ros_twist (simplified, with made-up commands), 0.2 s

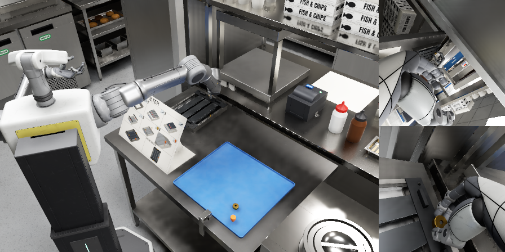R 568 -779 923, 0 1 -100, 96 -29 0, 19, tips 16 33 134, 26 67 135, 7 68 135, -11 43 67. L 700 -58 1210, -7 -78 63, 2 63 78, 50, tips 13 -17 134, 26 -84 135, 7 -84 135, -11 -44 71. Base. Camera -1048 -313 2113, 75 -15 -65, -23 -97 -5

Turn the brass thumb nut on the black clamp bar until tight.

right_twist: {linear: {x: 0.004, y: -0.003, z: 0.005}, angular: {x: -0.02, y: 0.02, z: -1.84}}
right_gripper: {position: 0.004}
right_thumb: {thumb_x: 0.000, thumb_y: 0.000, thumb_z: 0.000}
right_index: {index_x: 0.000, index_y: 0.000, index_z: 0.000}
right_middle: {middle_x: 0.000, middle_y: 0.000, middle_z: 0.000}
right_ring: {ring_x: 0.000, ring_y: 0.000, ring_z: -0.008}
left_twist: {linear: {x: 0.000, y: 0.000, z: 0.000}, angular: {x: 0.00, y: 0.00, z: 0.00}}
left_gripper: {position: 0.050}
left_thumb: {thumb_x: 0.000, thumb_y: 0.000, thumb_z: 0.000}
left_index: {index_x: 0.000, index_y: 0.000, index_z: 0.000}
left_middle: {middle_x: 0.000, middle_y: 0.000, middle_z: 0.000}
left_ring: {ring_x: 0.000, ring_y: 0.000, ring_z: 0.000}
cmd_vel: {linear: {x: 0.000, y: 0.000}, angular: {z: 0.00}}
